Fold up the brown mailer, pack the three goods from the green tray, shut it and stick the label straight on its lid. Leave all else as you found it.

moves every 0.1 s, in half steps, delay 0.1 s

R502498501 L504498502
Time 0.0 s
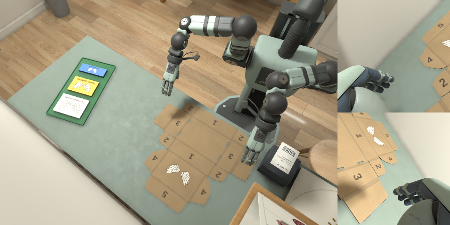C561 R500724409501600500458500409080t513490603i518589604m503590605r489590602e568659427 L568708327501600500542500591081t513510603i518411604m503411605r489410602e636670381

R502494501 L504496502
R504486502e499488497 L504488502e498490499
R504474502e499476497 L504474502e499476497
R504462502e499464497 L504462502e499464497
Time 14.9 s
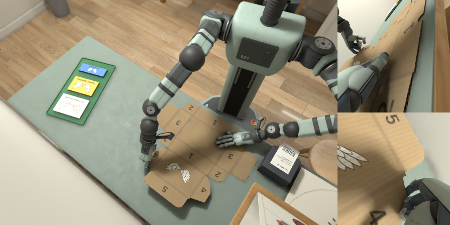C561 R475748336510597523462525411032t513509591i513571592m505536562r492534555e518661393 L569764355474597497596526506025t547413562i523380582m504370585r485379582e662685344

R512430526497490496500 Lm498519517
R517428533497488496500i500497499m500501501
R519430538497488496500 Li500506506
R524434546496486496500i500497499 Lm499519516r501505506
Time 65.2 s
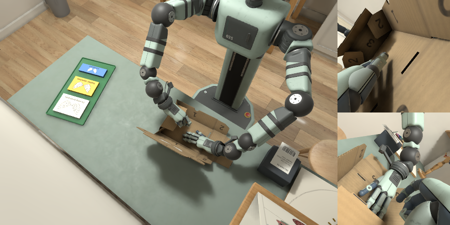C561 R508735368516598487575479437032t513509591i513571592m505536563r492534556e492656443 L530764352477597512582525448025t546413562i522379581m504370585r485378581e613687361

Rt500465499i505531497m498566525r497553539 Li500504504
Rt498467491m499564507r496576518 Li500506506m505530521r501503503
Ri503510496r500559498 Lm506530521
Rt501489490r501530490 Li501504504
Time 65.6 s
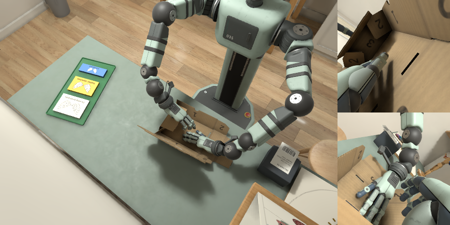C561 R509734367515598487575480437080t512478597i517605592m503596597r489580599e493655442 L530764352477597512582525448025t546413562i522379581m503371585r485379582e612687361

Rt502495493i500503498r501509494 Lr501503503
Ri500501499
Rt502498496
R495496506t502500501i500498502m500498502r500499501
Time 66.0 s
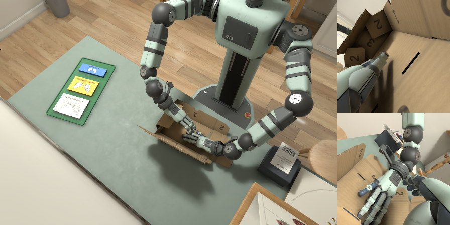C561 R508735367515598487575480437080t511469588i518610590m503611591r489610588e492655442 L530764352477597512581526448025t546413562i522380581m504371585r485379582e612687361

R471456523499506497500t502504505i500494504m500494504r500495505 Li501503503
R451420540499516497500t501508508i500491507m500491507r500492507
R465432548501534494500t500511510i500490508m500489508r500490508 Lr500503504
R492466547503552490500t500509507i500490508m500489508r500489508 Li500503504
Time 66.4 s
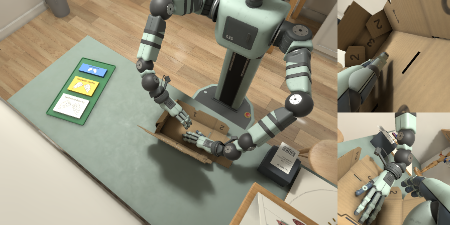C561 R503727372516598486571479433080t513472592i518605594m503606595r489606592e491648449 L530764352477597512581526448025t546413562i523380581m504371585r486379582e613686361

R506490546504562488500t500507504i500489507m500488507r500489507 Lr500502503
R512496544504562488500t501505502i500488506m500488505r500488505 Lr500502502
R512496544504562488500t501499500i500489505m500488503r500488503 Li500503503r500501502
R512496544504562488500t501492494i500489502m500489501r500489501 Li500502502
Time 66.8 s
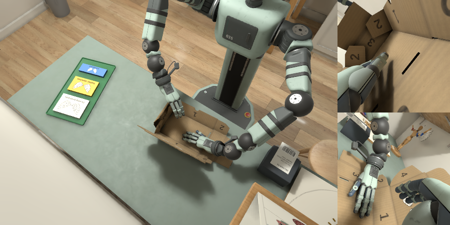C561 R504722381517597481536476410080t512481599i518592603m503591604r489593601e493633460 L530764352477597512582526448025t546413562i523379581m504371585r485379583e613687361

R512496544504564488500i500490501m500489500r500490500
R512496544503562490500t500494495i500490500m500489500r500490500 Li500503503r500503503
R512496544503562490500i500491500m500489500r500490500 Lm505529521
R514500540504562488500i500490500m500489500r500489500
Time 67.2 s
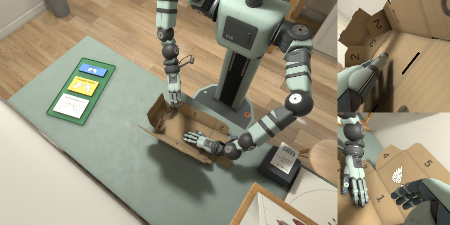C561 R507721391515596475489477403080t513474594i517578605m503577605r489579602e501624467 L530764352477597512582526448025t546413562i523379581m504371585r485378582e613687361

R520520532503554490500t500499499i500489500m500489500r500489500 Lr500501501
R524544523502542492500i500489500m500489500r500489500
R527568509501524494500i500495500m500495500r500495500
R527580495i500495500m500496500r500495500
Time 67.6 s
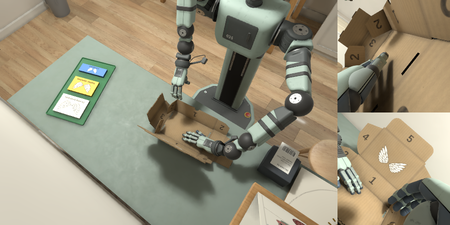C561 R511724398511595472452480415079t513473593i517565606m503563605r489565602e518619459 L530764352477597512582526448025t546413562i522379581m503371585r485378582e612687361

R517574488t500503502i500497499m500499499 Li501503504r501502502
R504558487t500513507i500491498m500496498
R495544487t500502502i500498500m500499500e474542467
R493536488t500502502m500500501e459538480 Li501503503
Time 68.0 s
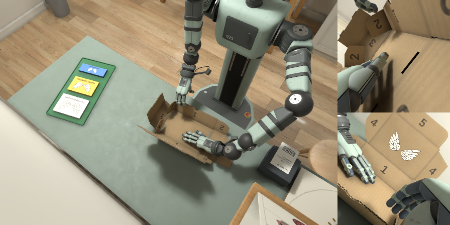C561 R515739396511595472448481417070t513476595i517559605m503559604r489561602e520630444 L530764352477597512581526448025t546413562i523379581m504371585r485378582e612687361

R492522494t500502502i500503501e469524491
Rt500507504e488510496
Rt500509505 Li500504504m505530521
Rt500509505
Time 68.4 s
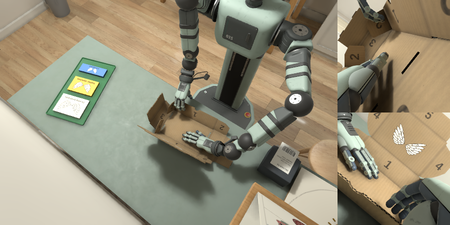C561 R514744394511595472448481417065t513481599i517559605m503560605r489560602e515635442 L530764352477597512582526448025t546413562i523379581m504371585r485378582e613687361

Rt500507503
Rt500507503
Rt500509502
R496500500t500510501
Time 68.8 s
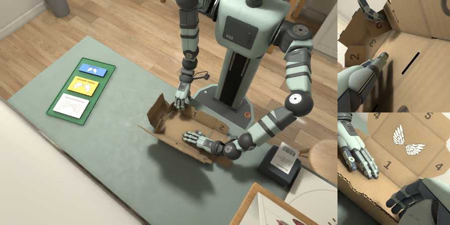C561 R514744394511595472448481417056t513491604i517560605m503560605r489560602e515635441 L530764352477597512582526448025t546413562i523380581m504371585r485378582e612687361

Rt500511500
Rt500510500 Li500504504
Rt500510500
Rt500510500
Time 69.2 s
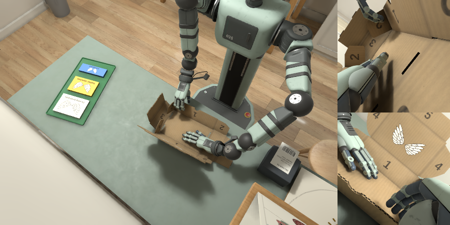C561 R513744394511595472448481417043t513504605i517560605m503560605r489560602e514635442 L530764352477597512582526448025t546413562i522380581m504371585r485378582e612687361

Rt500511500 Li500504505
Rt500507499i500496499m500498499 Lm506529521
Rt499501500i500498500m500498500r500499500
Rt499502500i500496500m500495500r500496500
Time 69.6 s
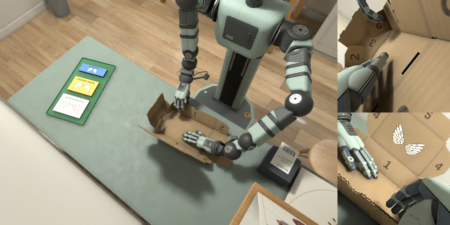C561 R513744394511595472448481417031t513515605i517559605m503559605r489560602e514635442 L530764352477597512582526448025t546413562i522379581m504371585r485378582e612687361

Rt500505500i500497500r500496500 Li500504504
Rt500506500i500495500m500495500r500496500
Rt500506500i500496500m500495500r500496500
Rt500505500i500496500m500495500r500496500
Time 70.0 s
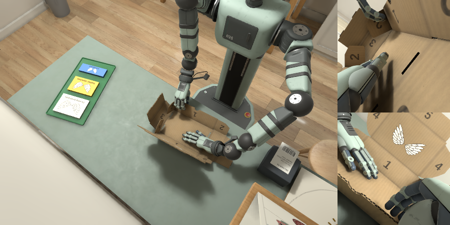C561 R513744394511595472448481417022t513519605i517554605m503554605r489556602e514635442 L530764352477597512582526448025t546413562i522379581m504371585r485378582e612687361

Rt500505500i500495500m500495500r500496500
Rt500505500i500495500m500495500r500496500
Rt500506500i500495500m500495500r500496500
Rt500506500i500495500m500495500r500495500 Lr500501502
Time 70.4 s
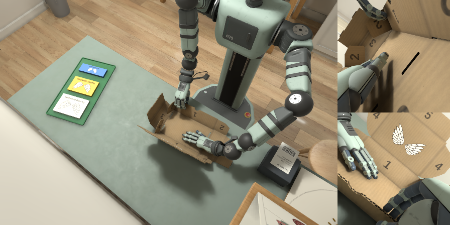C561 R513744394511595472448481417011t513525605i517549605m503548605r489551602e514635442 L530764352477597512582526448025t546413562i522379581m504371585r485378582e612687361

Rt500506500i500495500m500495500r500495500
Rt500506500i500496500m500498500r500495500
Rt500508497i500496498m500497498r500494500 Li500504505r500504504
Rt502522490i499489494m501493495r500493500 Lr500504505
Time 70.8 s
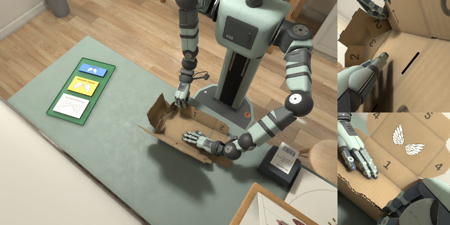C561 R513744394511595472448481417001t513530605i517544606m503544606r489546602e514635442 L530764352477597512582526448025t546413562i522379581m504371585r485378582e612687361

Rt505533481i498482490m501489493r501495498 Lr500504504
Rt506535478i499481489m501488493r502493497 Li500503504r500502502
Rr502492496 Lr500503502
Ri498482490r501493497 Li500504504r500501501
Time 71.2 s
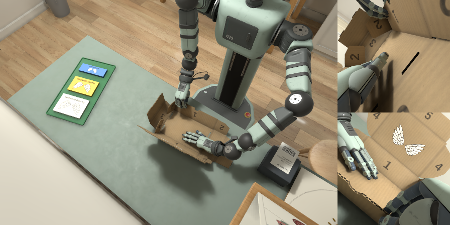C561 R513744394511595472448481416000t513532604i518541604m503543605r489543603e514635442 L530764352477597512581526448025t546413562i522379581m504371585r485378582e612687361

Rt505534479
hold
hold
hold
Li500505504
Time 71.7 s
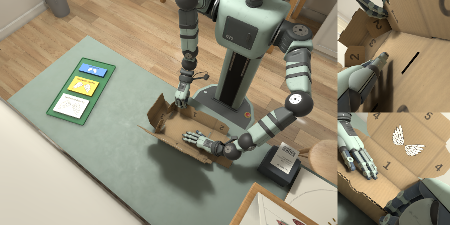C561 R513744394510595471449481416000t513532604i518542604m504543605r489543603e514635442 L530764352477597512581526448025t546413562i522379581m504371585r485378582e612687361

hold
Rr502492496
Li501503504r501502502
Li501503503
Li500503504
Li500504505r500502502
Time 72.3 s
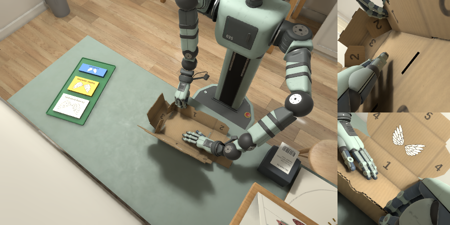C561 R513744394510595471449481416000t513532604i518542604m504543605r490543602e514635442 L530764352477597512582526448025t546413562i523379581m504371585r486378582e612687361

Lm505530521
R496500498504502496500 Li500505505
R495498493510502494500 Li500505505
R492498489512502493500
R492500489511500492500 Lr500502502
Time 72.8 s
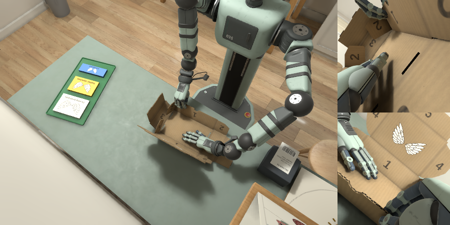C561 R513744393512596474448484416000t513532604i518542604m504543605r490543602e514635442 L530764352477597512582526448025t546413562i523380581m504371585r485379582e612687361

R491504487511500492500
R491508487512500495500
R492514489510502494500 Lr501502503
R493520492507502495500 Li500504505m506529520r501501502
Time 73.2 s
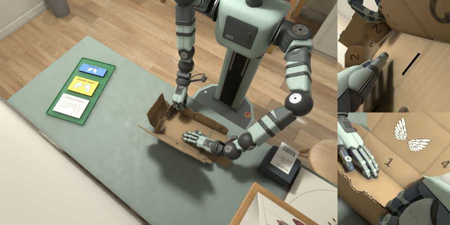C561 R512744391517597482448493415000t513532604i518541604m504542604r490543602e512634444 L530764353477597512582525448024t546413562i522380582m503371586r485379582e612687361

R496526496t506534479i498483490m500490495 Lm506528520r501502502
R498530499t505534479i498481489r500496498 L509534509r501502502
L507526508i501504504r501501501
L504516504i501505505
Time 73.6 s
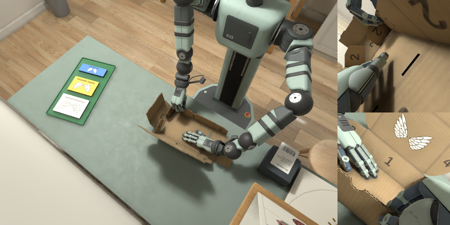C561 R511744389519597483447496415000t514532604i518541604m506542604r490542602e511634444 L530764353477597511582525448024t546413562i522380582m503371586r485379582e612687361

L503510504i501504504m507527520
L504504502r500500499
L504498500r499499499
L503488499i500498498m505525516
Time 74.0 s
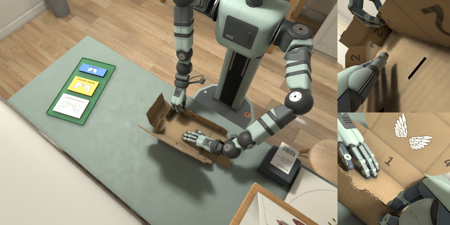C561 R510744389519597483447496415000t514532604i517541604m507541604r489542601e511635444 L530762353480597511582523448021t546413562i523383586m504375590r486380583e611684361

L503448499i500496496m504522514
L504406500497500492500i500496496m503517510
L513380500500492496500m499501500e544424502
L529384501503482499500m496481488
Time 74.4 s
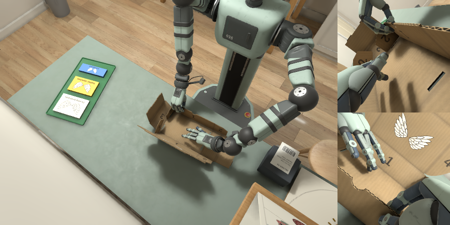C561 R510744389519597484447496415000t514532604i517541604m507542604r489542601e511634444 L531751352484598510583519447011t546413563i523380582m509397605r485379582e613675361

L555418502505468503500i500499499m495480486
L576452504507454504500i500500499m496485488
L588470503509446504500m498492493
L589472504509444504500m499493493
